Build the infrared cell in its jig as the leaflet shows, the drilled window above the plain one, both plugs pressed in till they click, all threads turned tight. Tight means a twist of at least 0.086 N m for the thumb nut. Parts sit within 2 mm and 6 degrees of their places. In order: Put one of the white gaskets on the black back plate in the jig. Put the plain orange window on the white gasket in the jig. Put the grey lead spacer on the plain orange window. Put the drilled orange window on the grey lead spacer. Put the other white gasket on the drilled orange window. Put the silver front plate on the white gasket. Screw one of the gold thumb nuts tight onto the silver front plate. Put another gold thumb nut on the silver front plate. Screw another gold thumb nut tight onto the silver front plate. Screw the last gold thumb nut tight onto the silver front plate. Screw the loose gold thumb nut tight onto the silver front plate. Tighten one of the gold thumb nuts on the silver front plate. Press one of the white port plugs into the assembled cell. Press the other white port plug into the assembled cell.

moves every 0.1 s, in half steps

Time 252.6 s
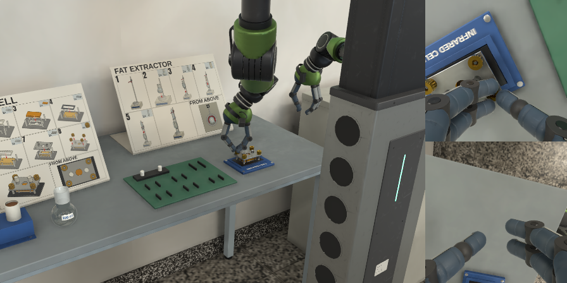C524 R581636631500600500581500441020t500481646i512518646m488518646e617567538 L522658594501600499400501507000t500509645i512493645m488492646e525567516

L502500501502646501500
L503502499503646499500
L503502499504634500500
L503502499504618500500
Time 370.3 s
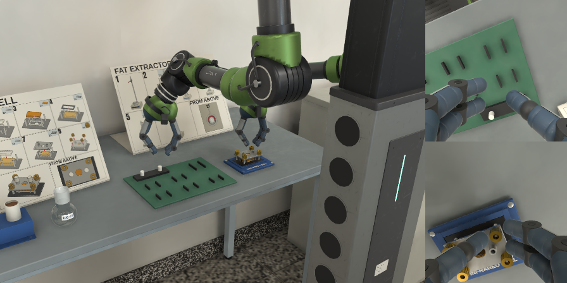C524 R535656604501600500594499533016t500483645i512516647m488516646e612569558 L468637543499600500401499486020t500519645i512482647m488482647e534566476

R494498494499352502500
R497498493497356501500
R500502493497392501500
R500506496497440498500
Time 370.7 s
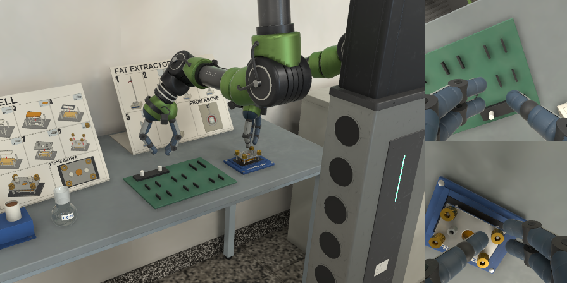C524 R534656603499600501537500593016t500483645i512516647m488516646e601568567 L467637543499600500401499486020t500519645i512482647m488482647e534566476

R502508497
Rt500502500i500498500m500498500
Rt500505500i500495500m500496500
hold
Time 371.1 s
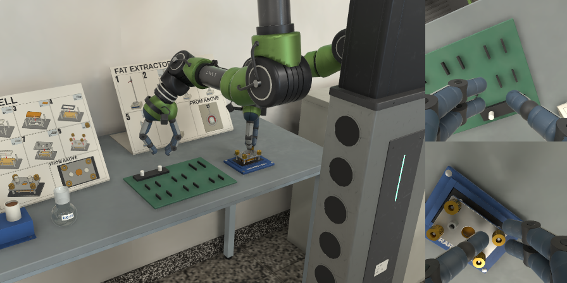C524 R534657602500600499521501598014t500484645i512515647m488516646e599568569 L467637543499600500401500486020t500519645i512482647m488482647e534566476

Rt500505500i500495500m500496500
Rt500505500i500495500m500496500
Rt500505500i500495500m500496500
Rt500505500i500495500m500496500
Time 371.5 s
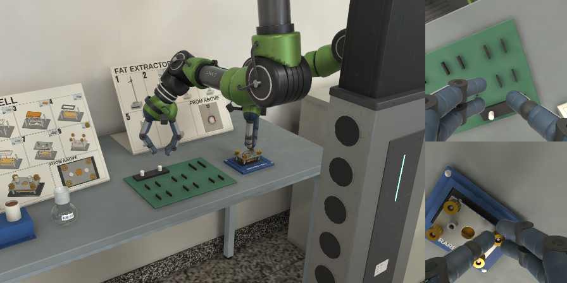C524 R534657602500600499521500598001t500491645i512508647m488511646e599568569 L467637543499600500401500486020t500519645i512482647m488482647e534566476

Ri500496500m500495500
Rm500495500
Rm500494500
Rt500508496i500494497m500493497
Rt500516491i500487493m500487493
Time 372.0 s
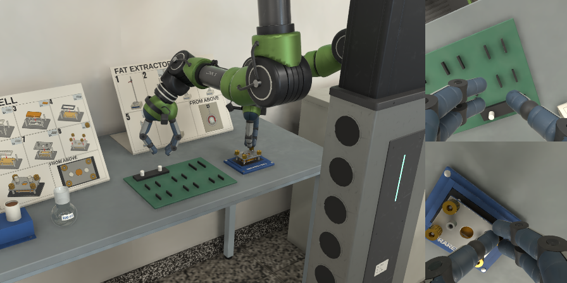C524 R534657603500600500521500598000t500494646i512504647m488508648e599568569 L468637543499600500401499486020t500519645i512482647m488482647e534566476

Rt500524485i500481490m500481489
Rm500480490
Rt500523486
hold
R503500499500502500500
